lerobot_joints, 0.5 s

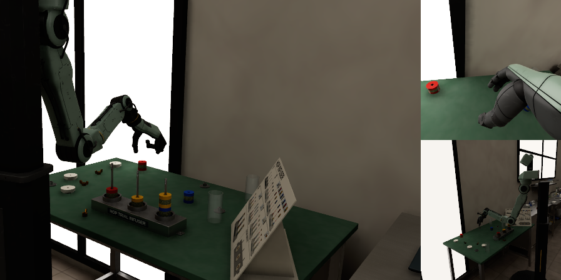R joints 0 16 97 -21 -77 60, 708 -45 171, 28 19 -94, 57 -82 0, 74, tips 19 9 149, 31 102 150, 8 102 150, -13 49 80. Torso joints 766. Base. Camera -1021 -810 660, 94 26 -23, 28 -96 5
{"j1.pos": -0.2, "j2.pos": 16.0, "j3.pos": 97.1, "j4.pos": -20.5, "j5.pos": -76.7, "j6.pos": 60.3, "grip.pos": 64, "thumb_x.pos": 19.4, "thumb_y.pos": 9.4, "thumb_z.pos": 148.8, "index_x.pos": 30.9, "index_y.pos": 102.1, "index_z.pos": 150.2, "middle_x.pos": 8.4, "middle_y.pos": 102.2, "middle_z.pos": 150.1, "ring_x.pos": -13.3, "ring_y.pos": 48.6, "ring_z.pos": 79.6, "t1.pos": 766.3, "forward.pos": 0.0, "left.pos": 0.0, "turn_left.pos": 0.0}

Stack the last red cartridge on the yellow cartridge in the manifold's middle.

{"j1.pos": -3.6, "j2.pos": 21.0, "j3.pos": 84.6, "j4.pos": -24.3, "j5.pos": -71.5, "j6.pos": 68.8, "grip.pos": 64, "thumb_x.pos": 19.6, "thumb_y.pos": 9.5, "thumb_z.pos": 148.7, "index_x.pos": 30.9, "index_y.pos": 102.3, "index_z.pos": 150.2, "middle_x.pos": 8.3, "middle_y.pos": 102.1, "middle_z.pos": 150.1, "ring_x.pos": -13.3, "ring_y.pos": 48.6, "ring_z.pos": 79.2, "t1.pos": 766.3, "forward.pos": 0.0, "left.pos": 0.0, "turn_left.pos": 0.0}
